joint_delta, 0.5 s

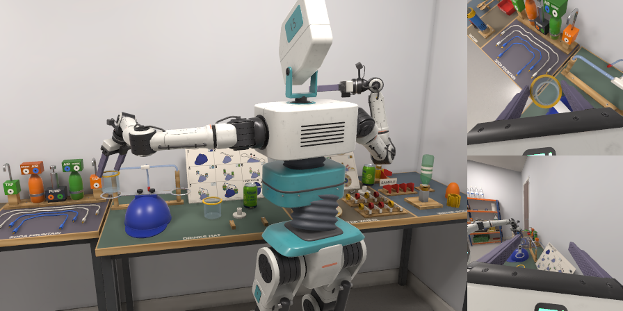R joints 27 47 41 133 -67 83 4, 349 -235 552, 58 81 -7, 81 -58 -7, 128. L joints 78 75 -73 76 -114 71 41, 552 630 232, 40 31 -86, 61 -79 0, 84. Torso joints 384. Base. Camera -1049 713 693, 89 -37 -26, -38 -92 -1

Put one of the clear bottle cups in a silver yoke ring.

L414496474491487388543499 B500500500
